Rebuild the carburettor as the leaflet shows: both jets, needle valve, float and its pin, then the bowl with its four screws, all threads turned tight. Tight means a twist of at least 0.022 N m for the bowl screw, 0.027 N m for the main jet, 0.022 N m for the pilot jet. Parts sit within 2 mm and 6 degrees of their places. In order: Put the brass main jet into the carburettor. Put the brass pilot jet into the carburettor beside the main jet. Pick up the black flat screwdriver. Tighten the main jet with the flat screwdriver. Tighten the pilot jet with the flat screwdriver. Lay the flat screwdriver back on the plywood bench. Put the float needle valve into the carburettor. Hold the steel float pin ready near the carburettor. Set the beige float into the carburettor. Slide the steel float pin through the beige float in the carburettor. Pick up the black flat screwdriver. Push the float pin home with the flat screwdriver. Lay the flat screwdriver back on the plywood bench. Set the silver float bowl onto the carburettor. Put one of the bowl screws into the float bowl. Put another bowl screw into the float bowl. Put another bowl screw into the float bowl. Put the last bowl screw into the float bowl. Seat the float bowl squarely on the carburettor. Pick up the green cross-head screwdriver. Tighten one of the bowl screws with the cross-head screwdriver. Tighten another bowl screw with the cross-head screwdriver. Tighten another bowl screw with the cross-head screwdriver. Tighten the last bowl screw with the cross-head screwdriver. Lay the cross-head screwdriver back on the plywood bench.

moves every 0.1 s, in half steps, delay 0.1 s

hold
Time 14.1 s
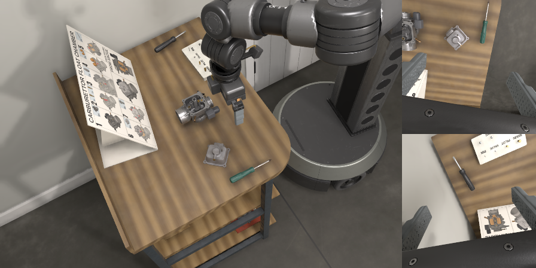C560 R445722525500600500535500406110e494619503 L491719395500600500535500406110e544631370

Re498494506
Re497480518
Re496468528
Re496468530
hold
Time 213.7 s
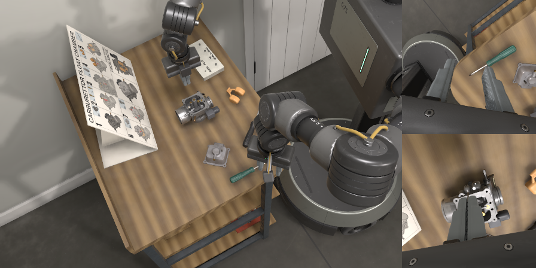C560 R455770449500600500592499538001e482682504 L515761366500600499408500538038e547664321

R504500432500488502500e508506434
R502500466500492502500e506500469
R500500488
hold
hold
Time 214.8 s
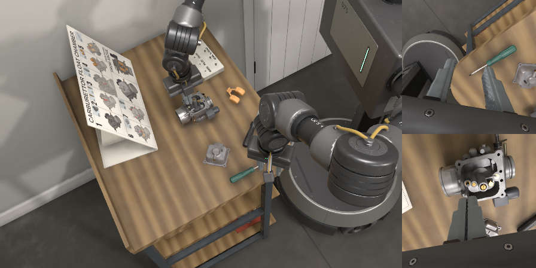C560 R456774436501600498589500545001e482685490 L515761366500600499408500538038e547664321

hold
hold
hold
hold
R500508500500498500500
R500514500
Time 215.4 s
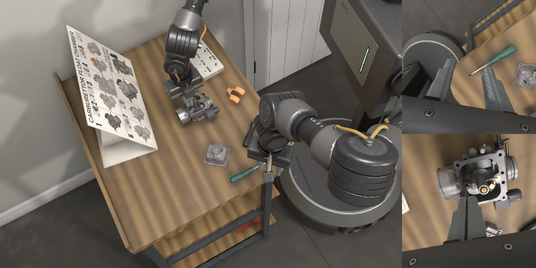C560 R456776436501600498589500545001e482687489 L515761366500600499408500538038e547664321

R500514500
hold
hold
hold
hold
hold
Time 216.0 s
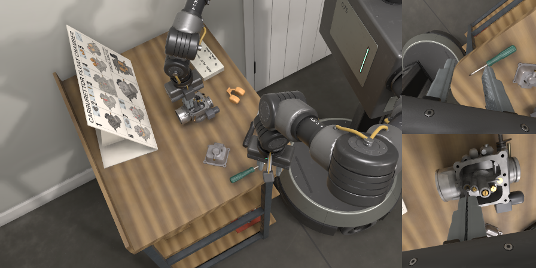C560 R456778436501600498589500546001e482688489 L515761366500600499408500538038e547664321

R500500502
R497500504
R497500506
R497500506
hold
hold
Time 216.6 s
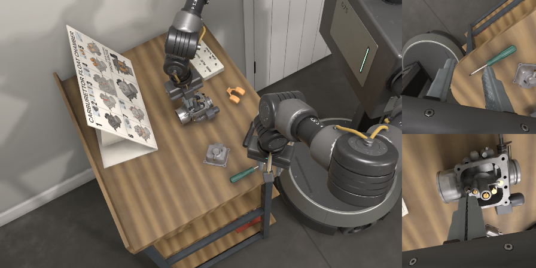C560 R455779437501600498589500546001e482688490 L515761366500600499408500538038e547664321

R502500498
R503496496
R503484496
R500472498
R500466500
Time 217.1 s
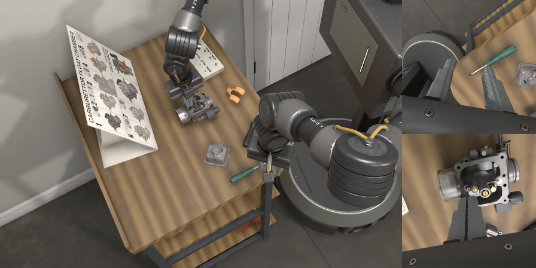C560 R456776436501600498589500546001e482687490 L515761366500600499408500538038e547664321

R500466500
R500478500
R502490500502500498500
hold
R500500500
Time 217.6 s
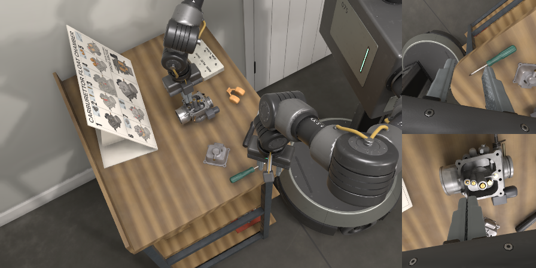C560 R456771436502600498589499546001e483684489 L515761366500600499408500538038e547664321

hold
R499512504500500502500
R499530508503500505500
R499536508
R499524504
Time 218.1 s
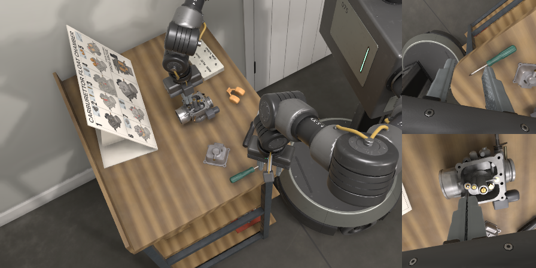C560 R456775437500600500589500546001e482685489 L515761366500600499408500538038e547664321

hold
hold
hold
hold
R500502500
R500504498502500500500
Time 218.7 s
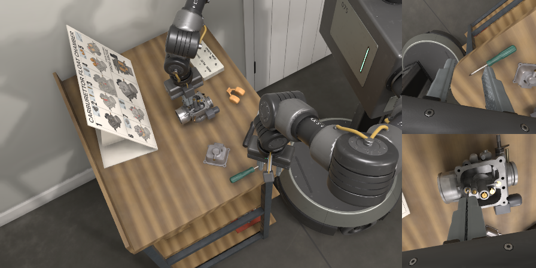C560 R455777437500600500589500546001e482687489 L515761366500600499408500538038e547664321

R500504498
hold
hold
hold
R498500502
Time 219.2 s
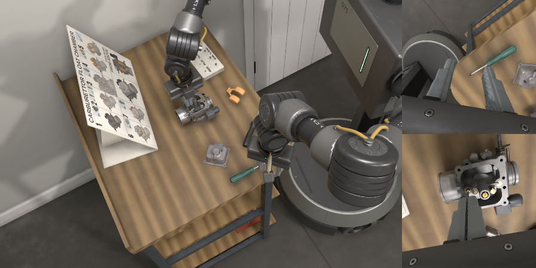C560 R455777437500600501589500546001e482687488 L515761366500600499408500538038e547664321

hold
hold
hold
hold
R500502500
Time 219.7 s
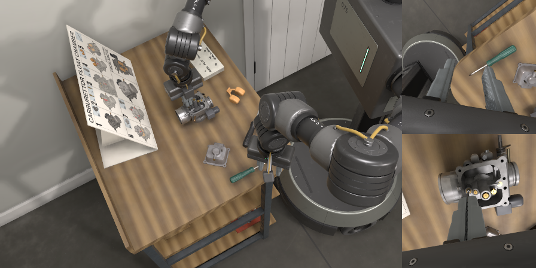C560 R455777437500600501589500546001e482687488 L515761366500600499408500538038e547664321

hold
hold
hold
R500500500
hold
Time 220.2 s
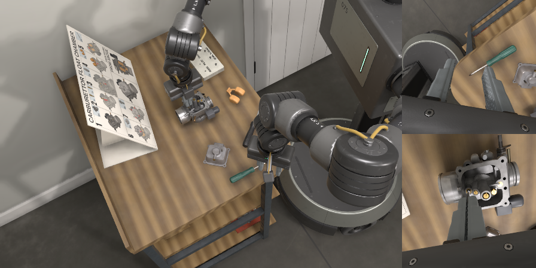C560 R455778437500600501589500546001e482688488 L515761366500600499408500538038e547664321

R500498500
hold
R500496500
R500494500
R500488500
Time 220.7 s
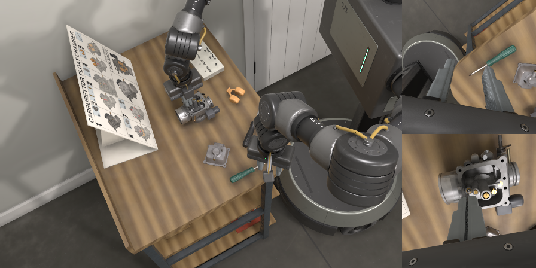C560 R455777437500600501589500546001e482687488 L515761366500600499408500538038e547664321

R500480500
R500474500
R500470500
R500478500
R500488500
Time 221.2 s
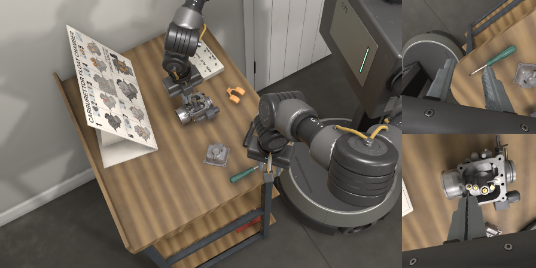C560 R455772437499600501589500546001e483684488 L515761366500600499408500538038e547664321

hold
hold
hold
R515490484488496490500 L494500509508516510477
R533480463474492475500 L484500520517534519500
